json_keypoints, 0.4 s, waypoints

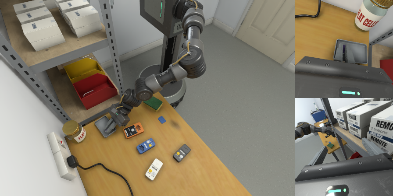R 478 -6 369, 46 85 -27, 88 -47 1, 110. L 736 466 26, 77 5 -64, 7 -100 1, 8. Camera 764 848 772, -33 -47 -82, -83 56 1
{"right": {"points": [423.4, -107.5, 401.8, 421.0, 24.9, 368.5, 535.6, -36.7, 369.6]}, "left": {"points": [643.8, 460.4, 102.4, 736.8, 451.8, 25.6, 734.9, 480.2, 25.4]}}

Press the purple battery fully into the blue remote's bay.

{"right": {"points": [422.9, -107.6, 402.2, 420.6, 24.7, 369.0, 535.1, -36.8, 370.1]}, "left": {"points": [637.9, 459.8, 154.8, 730.2, 466.6, 77.8, 726.4, 486.2, 77.5]}}
